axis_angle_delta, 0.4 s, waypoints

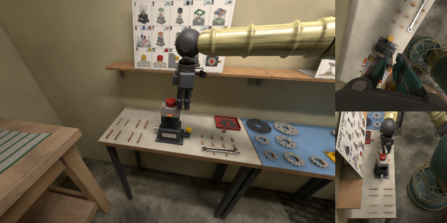R 606 -55 222, 0 1 -100, -100 -3 0, 19. Camera 138 1 509, 82 2 -57, 2 -100 0

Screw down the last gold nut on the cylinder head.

position: -0.6 0.1 -0.1; rotation: 0.00 0.01 -1.00 15.7; gripper: 0.0
